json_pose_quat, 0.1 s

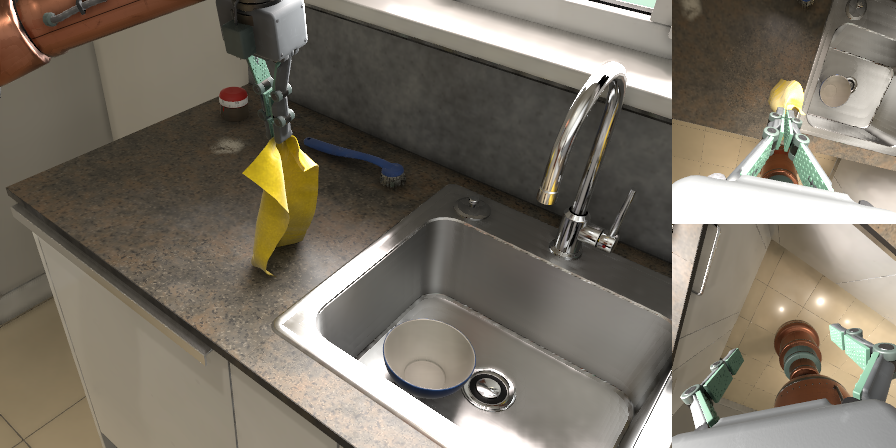R 510 14 1150, 0 0 -100, 0 -100 0, 138. L 451 764 1165, 11 11 -99, 72 -70 0, 2. Camera 443 2 1580, 10 79 -61, 99 -9 4
{"right": {"position": [0.510, 0.014, 1.150], "rotation": [0.001, 1.000, 0.000, 0.000], "gripper": 0.138}, "left": {"position": [0.451, 0.764, 1.165], "rotation": [0.029, -0.919, -0.388, -0.069], "gripper": 0.002}}

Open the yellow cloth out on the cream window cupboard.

{"right": {"rotation": [0.000, 1.000, 0.000, -0.001]}, "left": {"position": [0.501, 0.729, 1.186], "rotation": [0.029, -0.920, -0.386, -0.069], "gripper": 0.000}}
